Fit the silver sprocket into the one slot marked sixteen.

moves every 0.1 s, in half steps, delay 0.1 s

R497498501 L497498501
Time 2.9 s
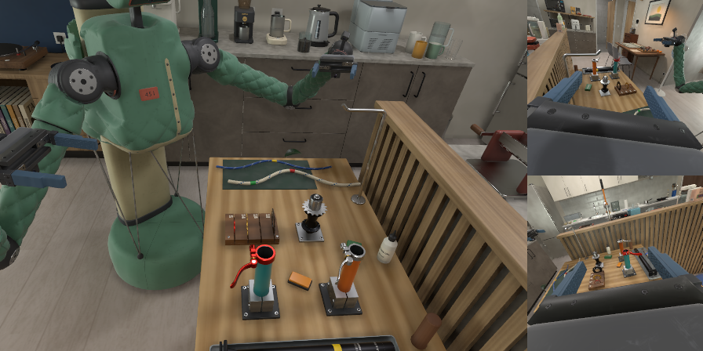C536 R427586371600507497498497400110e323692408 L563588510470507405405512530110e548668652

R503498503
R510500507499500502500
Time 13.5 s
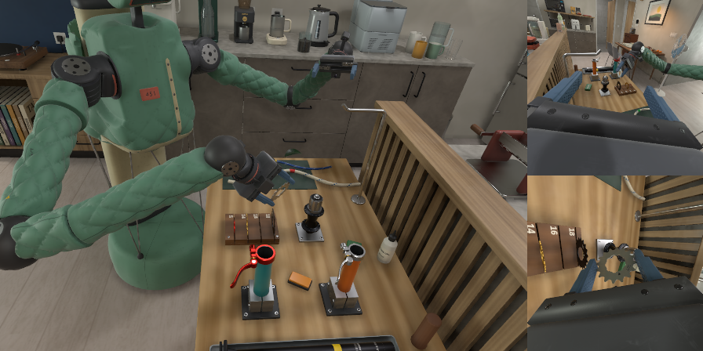C536 R521636416563571533560429538067e372645376 L563589510470507405405512530110e548667652

R482506498473474500500
R480508498472472502500
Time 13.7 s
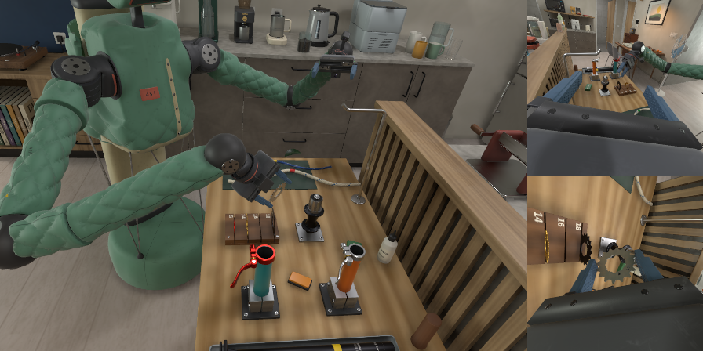C536 R520636416560573532557433547067e372644376 L563589510470507405405512530110e548667652

R480506498472472502500
R482506498473474500500
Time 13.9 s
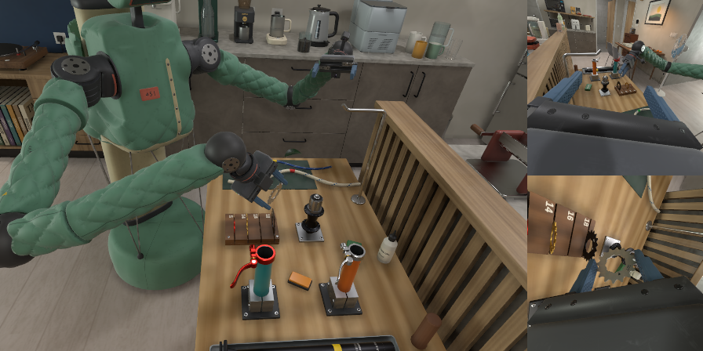C536 R518638416556577530550440562067e372641375 L563589510470507405405512530110e548667652

R482506498473474500500
R482506498473474500500
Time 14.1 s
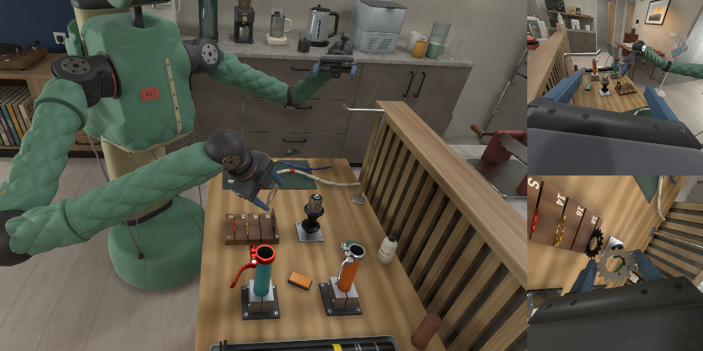C536 R516639416553580527544446572067e372640374 L563589510470507405405512530110e548667652

R480506498472472502500
R480508498472472502500
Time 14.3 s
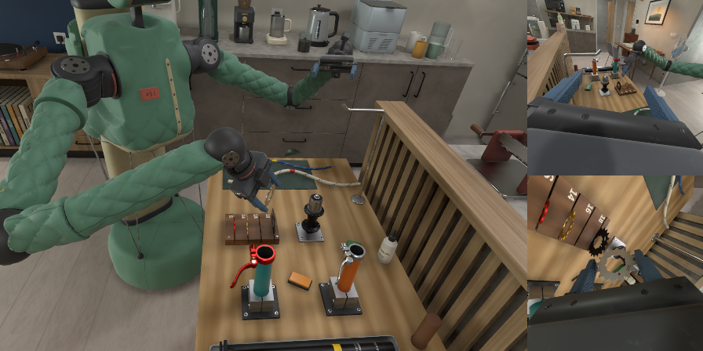C536 R514640415550583524536455582067e372638374 L563589510470507405405512530110e548667652

R482508498473472500500
R484512499471472499500
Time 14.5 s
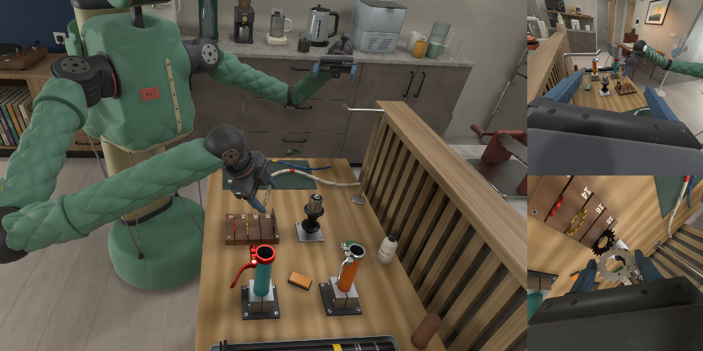C536 R512641415548585521527463589067e371637374 L563589510470507405405512530110e548667652

R486518498471472499500
R490524499473474500500
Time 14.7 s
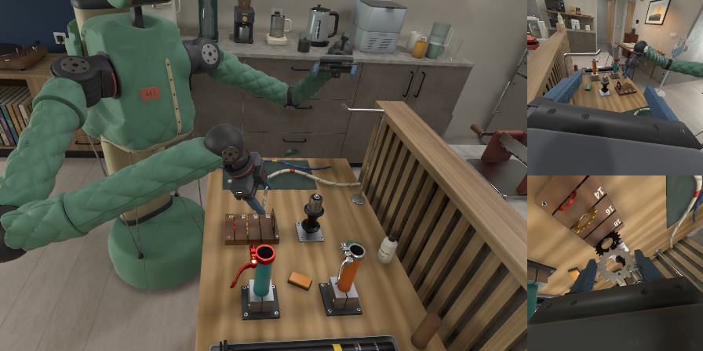C536 R511643415546587516518473595067e371636373 L563589510470507405405512530110e548667652

R492536498472474502500
R496542499472474502500
